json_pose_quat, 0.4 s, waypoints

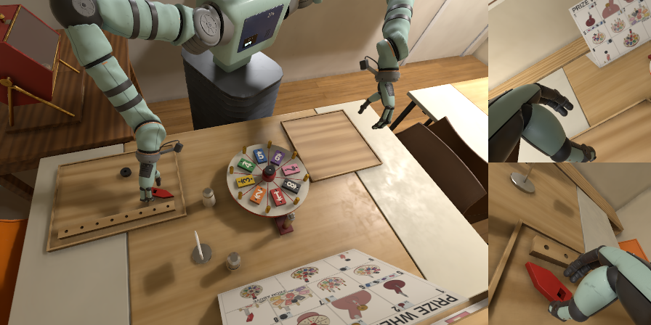R 283 -585 33, 0 0 -100, 57 -82 0, 39, tips 13 14 104, 18 65 105, 4 66 105. L 596 42 192, -9 -28 -96, -94 33 -1, 57, tips 13 -4 104, 18 -74 105, 4 -74 105. Base. Camera 684 -635 706, -37 42 -83, 68 73 7
{"right": {"position": [0.283, -0.585, 0.033], "rotation": [0.001, -0.954, -0.300, 0.002], "gripper": 0.039, "thumb": [0.013, 0.014, 0.104], "index": [0.018, 0.065, 0.105], "middle": [0.004, 0.066, 0.105]}, "left": {"position": [0.596, 0.042, 0.192], "rotation": [0.119, 0.570, -0.808, 0.089], "gripper": 0.057, "thumb": [0.013, -0.004, 0.104], "index": [0.018, -0.074, 0.105], "middle": [0.004, -0.074, 0.105]}, "base": [0.000, 0.000, 0.000]}

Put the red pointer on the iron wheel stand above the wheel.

{"right": {"position": [0.283, -0.585, 0.021], "rotation": [0.002, -0.954, -0.299, 0.002], "gripper": 0.036, "index": [0.018, 0.064, 0.106], "middle": [0.004, 0.064, 0.105]}, "left": {"gripper": 0.058}}
